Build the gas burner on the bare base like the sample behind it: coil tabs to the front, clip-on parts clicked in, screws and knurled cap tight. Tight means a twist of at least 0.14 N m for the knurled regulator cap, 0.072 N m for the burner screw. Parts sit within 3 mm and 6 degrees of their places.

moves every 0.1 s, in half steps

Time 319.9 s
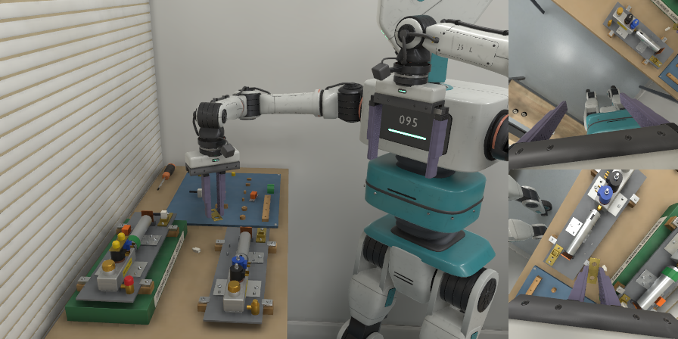C522 R474640516500600501407500464023e493583590 L575589474500600500435500576128e627535421

R542482383498538500500
R542482383498536500500
R543486381498534500500
R540490384498532500500
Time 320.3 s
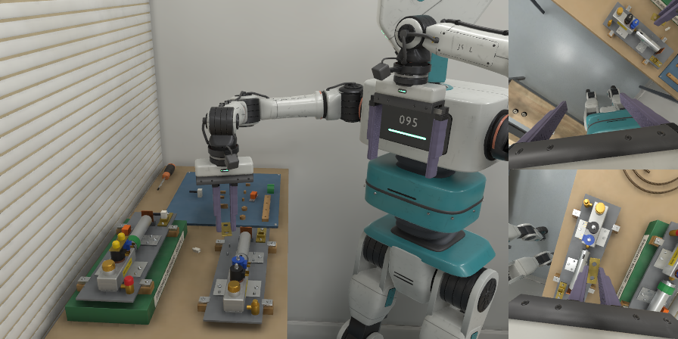C522 R483636490500600501401501489023e491582566 L575589474500600500435500576128e627535421

R535496397500528502500
R531502413500522502500e520490416
R523512438498514500500
R513520462498510500500
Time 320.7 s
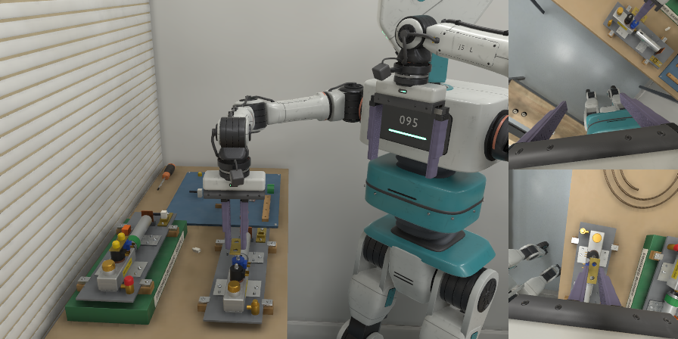C522 R489638473500600501400500504023e495581548 L575589474500600500435500576128e627535421

R506522483
R501520494
R500512500
R500506500
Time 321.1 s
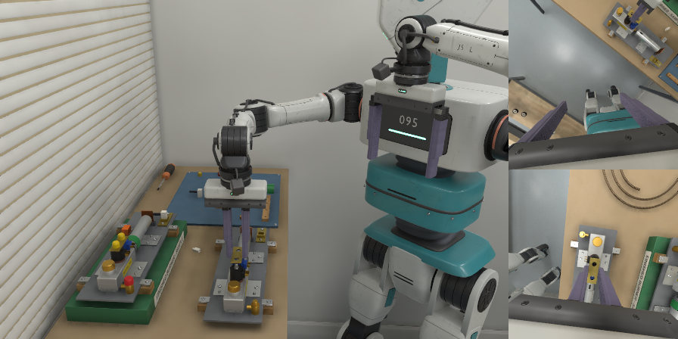C522 R490641472500600500400500506023e496583546 L575589474500600500435500576128e627535421

hold
hold
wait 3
R500506502
R500510502
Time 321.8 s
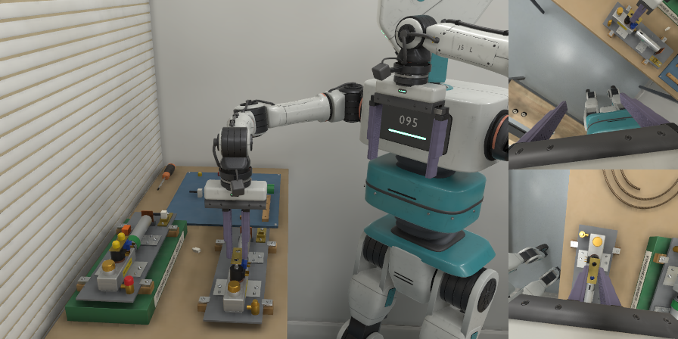C522 R489642472500600500400500506023e496583546 L575589474500600500435500576128e627536421

R500510500500502500500
R500508500
R500510500
R500510500
